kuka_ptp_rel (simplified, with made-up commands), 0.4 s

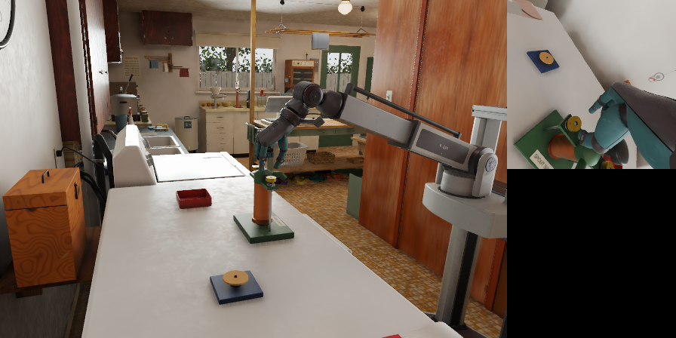R joints -13 107 268 -5 -72 -10, 822 174 1163, 5 -20 -98, 94 33 -2, 19, tips 15 21 122, 16 73 123, 6 36 87, -9 31 78, -19 32 71. Torso joints 618. Base. Camera 1049 1163 1414, -18 -95 -25, -98 18 2

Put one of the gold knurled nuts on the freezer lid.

PTP_REL {A1 1.67, A2 0.04, A3 -1.9, A4 7.65, A5 -0.65, A6 -2.79}
GRIP(19.2)
